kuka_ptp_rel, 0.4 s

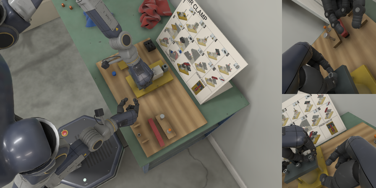R joints -18 -39 0 121 -12 -14 85, 372 -89 139, 50 73 -47, 82 -57 0, 10, tips 15 29 124, 15 64 125, 6 43 74, -10 40 66, -21 39 59. L joints 4 106 -146 89 35 6 56, 465 -38 118, 22 1 -98, -3 100 0, 1, tips 16 -35 124, 16 -58 125, 6 -44 65, -9 -41 57, -21 -41 52. Torso joints 696. Base. Camera 267 -411 1049, 16 33 -93, 88 -48 -2

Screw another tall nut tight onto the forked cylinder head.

R: PTP_REL {A1 -0.07, A2 -0.08, A3 0.11, A4 -0.08, A5 0.07, A6 0.19, A7 0.02}
R: GRIP(9.7)
L: PTP_REL {A1 0.11, A2 -1.43, A3 -0.30, A4 -6.43, A5 -15.49, A6 13.94, A7 3.02}
L: GRIP(0.0)
L: SET_middle({middle_x 0.1, middle_y -1.1, middle_z -1.5})
L: SET_ring({ring_x -1.0, ring_y -0.7, ring_z -0.4})
